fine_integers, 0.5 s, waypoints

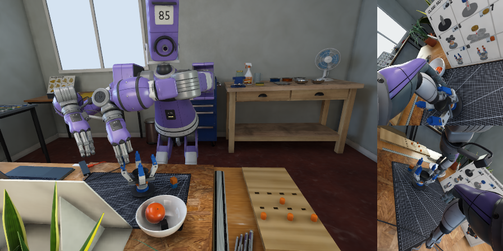R 416 -258 171, 0 -1 -100, 70 71 -1, 96, tips 15 -12 123, 21 106 124, 4 106 125, -13 107 122. L 492 -81 160, -8 11 -99, -82 -57 0, 9, tips 15 -33 124, 25 -57 127, 6 -57 126, -10 -43 56. Base. Camera 1081 223 479, -94 -11 -32, -11 99 -4
41630,-25803,17064,11928,29050,-103,9600,1506,-1212,12304,2107,10573,12421,398,10639,12529,-1252,10679,12159,49157,-8054,15993,-27259,14235,1816,915,1523,-3254,12402,2486,-5660,12675,635,-5677,12559,-988,-4268,5595,0,0,0

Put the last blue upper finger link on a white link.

41641,-25816,17086,11927,29049,-103,9600,1492,-1200,12307,2112,10562,12425,393,10631,12533,-1256,10666,12164,49107,-8012,14851,-27153,14154,1688,0,1742,-4189,12130,2289,-4874,12426,625,-5458,12472,-989,-4252,5590,-5,1,0
